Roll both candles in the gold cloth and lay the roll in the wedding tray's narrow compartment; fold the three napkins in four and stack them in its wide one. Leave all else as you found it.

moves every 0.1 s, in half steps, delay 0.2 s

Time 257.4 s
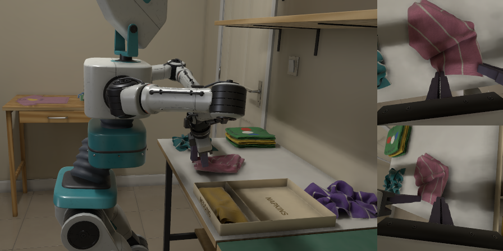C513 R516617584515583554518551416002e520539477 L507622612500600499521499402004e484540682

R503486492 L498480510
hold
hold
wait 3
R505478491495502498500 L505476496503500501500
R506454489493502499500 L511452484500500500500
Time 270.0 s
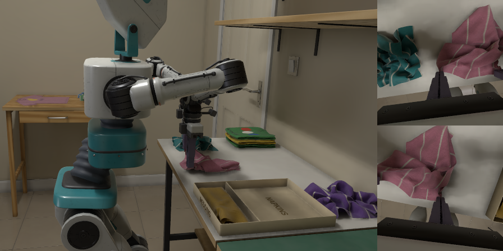C513 R503620590500600500528500404002e527527522 L498618639500600500521500402002e458539701

R519432483 L509436490
R522428480 L509428485
R522428480e489464464 L509428485e510462487
R522426480e486464467 L510426487
R522426480e486470469 L509426485
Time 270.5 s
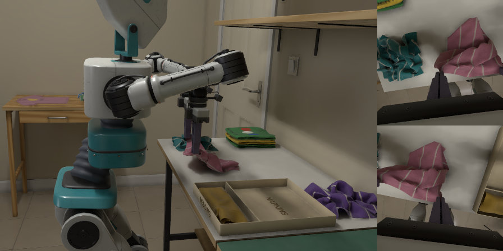C513 R507606586500600500529500404002e525521515 L500605637500600500521500402002e459534700

R522428480e486474469 L509426485
R522426480e485474471 L509426485
R512426482e485474476 L505426487
R502426484e484472483 L499428487
R498426486e483472486 L496426486
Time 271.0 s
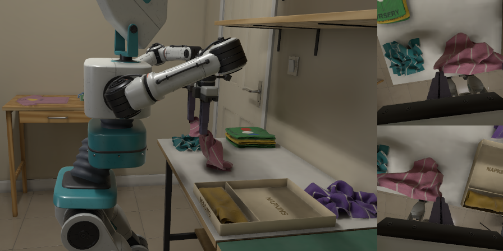C513 R513585581500600500529500404002e521513506 L502584633500600500521500402002e462524696

R498424486e482472488 L498426486
R500426485e482474488 L499426487
R500426485e481474491 L499426487
R498426486e482474493 L499426487
R498426486e481474495 L498426486e497456473
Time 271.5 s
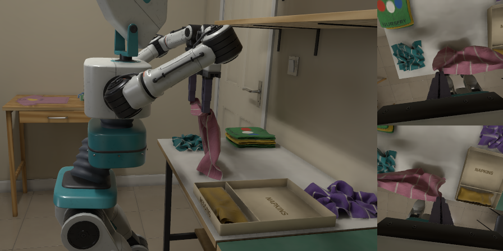C513 R513565577500600500529500404002e517505502 L502564630500600500521500402002e463515691

R500426485 L498426486e490448472
R498432486 L499430487e485450471
R499458492 L499458492e489468481
R499486498 L499488498
hold
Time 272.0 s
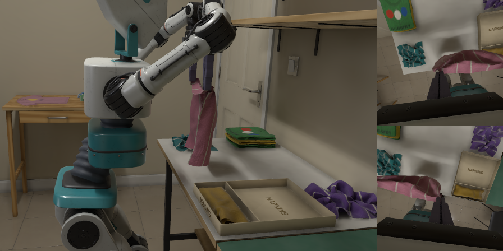C513 R513544572500600500529500404002e511498500 L501544626500600500521500402002e462502684

hold
hold
hold
hold
hold
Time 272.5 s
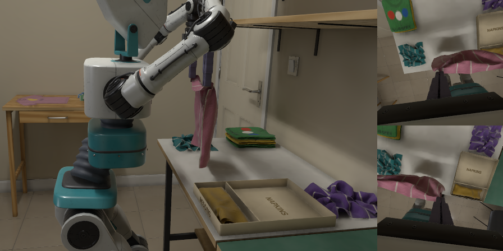C513 R513543572500600500529500404002e511498501 L501542626500600500521500402002e461501683

hold
hold
hold
hold
hold
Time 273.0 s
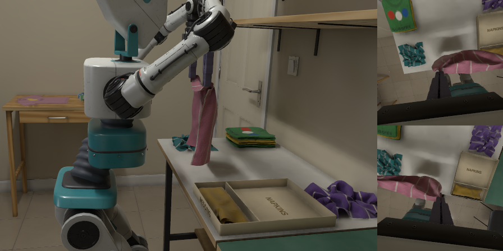C513 R513543572500600500529500404002e511498501 L501542626500600500521500402002e461501683

hold
hold
hold
hold
hold
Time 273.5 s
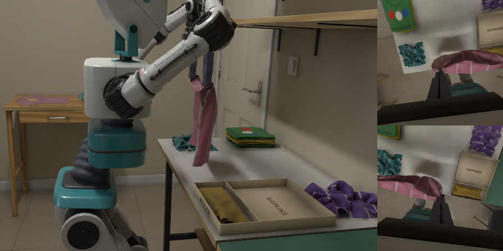C513 R513543572500600500528500404002e511498501 L501542626500600500521500402002e461501683

hold
hold
hold
hold
hold
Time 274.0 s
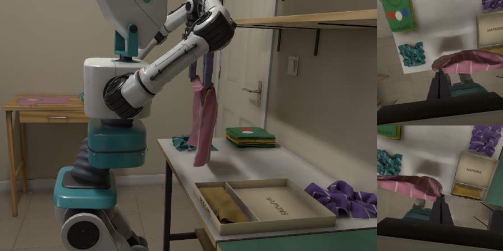C513 R513543572500600500528500404002e511498501 L501542626500600500521500402002e461501683

hold
hold
hold
hold
hold
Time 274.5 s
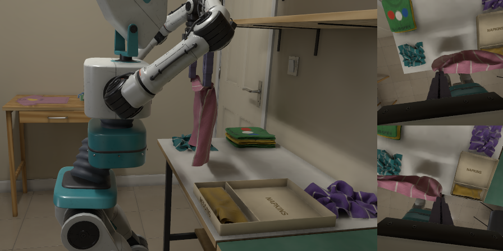C513 R513543572500600500528500404002e511498501 L501542626500600500521500402002e461501683

hold
hold
hold
hold
hold
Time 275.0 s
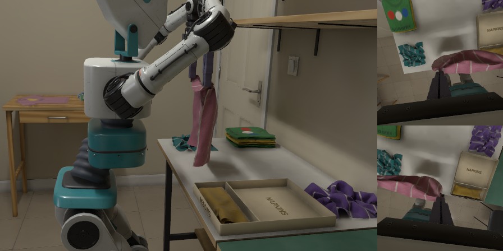C513 R513543572500600500528500404002e511498501 L501542626500600500521500402002e461501683

R499510498 L499514498
R499520498 L497530499
R499526498 L496536502
R497524499 L496536502
R497524499502502499500 L496534500
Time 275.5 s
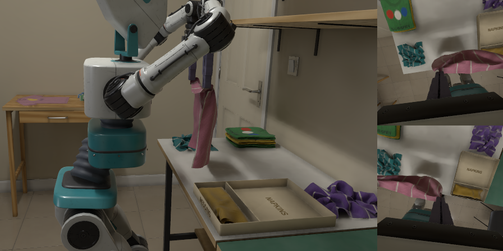C513 R513546572500600500528500404002e512499500 L501546626500600500521500402002e461503685

R499524498 L496534500
R504524498 L503530501
R507524501 L510526502
R510526502 L512526502
R512524503 L512524503
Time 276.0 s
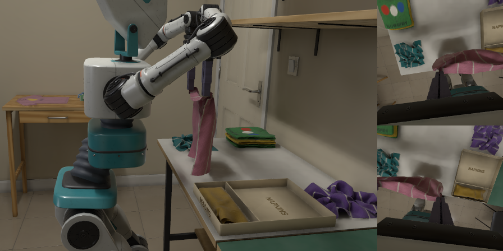C513 R512552572500600500528500404002e513501498 L500554626500600500521500402002e462506687

R519518503 L518518505
R524512505 L524512505
R527510506 L527510506
R527510506e502502506 L527510506499500498500e506500498
R527510506 L526510504
